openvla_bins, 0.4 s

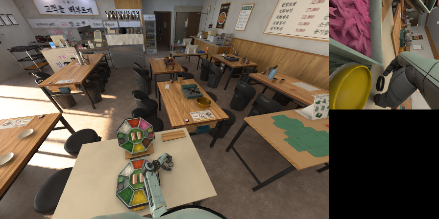R 46 460 925, 71 58 41, 9 -64 76, 38, tips 19 16 149, 20 95 150, 8 52 89, -14 49 79. Base. Head 38 40. Camera 1764, 0 -77 -64

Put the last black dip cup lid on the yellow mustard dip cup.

128 128 128 128 128 128 56 128 136 128 128 119 128 128 128 128 128 128 128 128 128 128 128 128
